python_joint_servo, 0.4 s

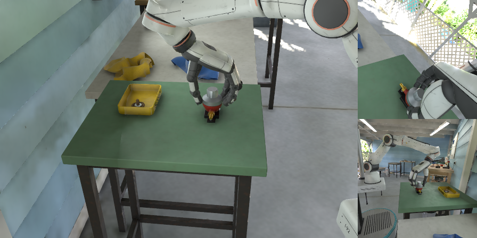R joints 42 38 69 -70 123 92, 414 -470 918, 0 0 -100, -100 -9 0, 55, tips 22 28 177, 30 105 178, 6 104 178, -18 98 173, -39 101 155. Torso joints 416. Camera 602 472 1458, -8 -84 -54, -99 12 -4
arm.servo_j([0.731, 0.660, 1.206, -1.213, 2.154, 1.606])
arm.gripper.move(0.055)
arm.move_thumb(0.022, 0.028, 0.177)
arm.move_index(0.030, 0.105, 0.178)
arm.move_middle(0.006, 0.104, 0.178)
arm.move_ring(-0.018, 0.098, 0.173)
arm.move_little(-0.039, 0.101, 0.155)
torso.move(0.416)

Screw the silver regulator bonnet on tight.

arm.servo_j([0.713, 0.598, 1.307, -1.186, 1.998, 1.576])
arm.gripper.move(0.073)
arm.move_thumb(0.022, 0.019, 0.177)
arm.move_index(0.030, 0.113, 0.178)
arm.move_middle(0.006, 0.114, 0.178)
arm.move_ring(-0.018, 0.114, 0.173)
arm.move_little(-0.038, 0.116, 0.155)
